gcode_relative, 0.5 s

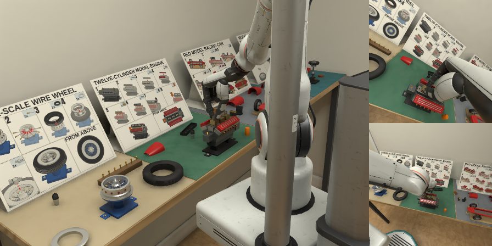R 494 -161 147, 7 2 -100, 99 15 7, 0, tips 22 55 176, 23 77 178, 9 64 90, -14 61 80, -32 59 73. Base. Camera -469 675 641, 75 -54 -38, -60 -80 -5

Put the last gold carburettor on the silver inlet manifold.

G91 G1 X-0.3 Y-0.5 Z-1.3 A0.0 B0.0 C0.0 S0.4
